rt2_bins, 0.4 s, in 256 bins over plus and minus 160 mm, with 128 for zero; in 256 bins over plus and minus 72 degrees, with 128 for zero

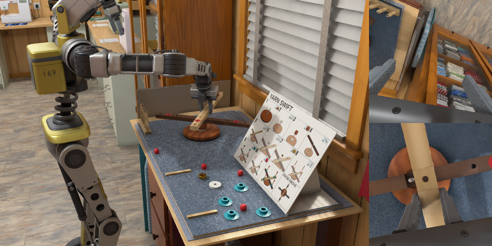R 553 -147 139, 18 19 -96, 72 -69 0, 29. L 324 340 437, 26 0 -97, 0 100 0, 110. Base. Camera -227 -1614 778, 38 84 -39, 90 -43 -2

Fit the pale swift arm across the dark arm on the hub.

0 121 136 122 128 128 128 255 128 128 128 128 128 128 0 128 128 128
